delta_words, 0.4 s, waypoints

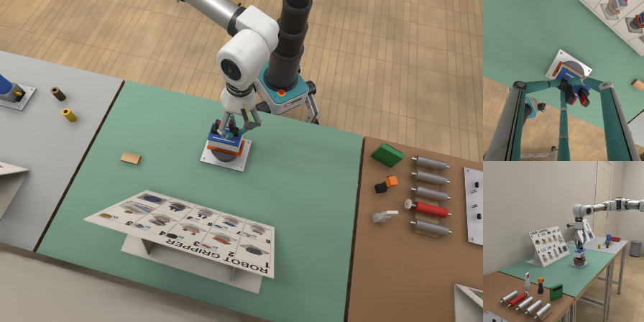R -1 710 395, -4 100 1, -97 -4 23, 17, tips 0 -13 198, 14 9 199, -13 8 199. Base. Camera 875, 2 92 39, 100 -2 0

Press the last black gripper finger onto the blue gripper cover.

R right 1 down 11 tipaway 0 close 15t500506498i482494494m518495493 B500499500
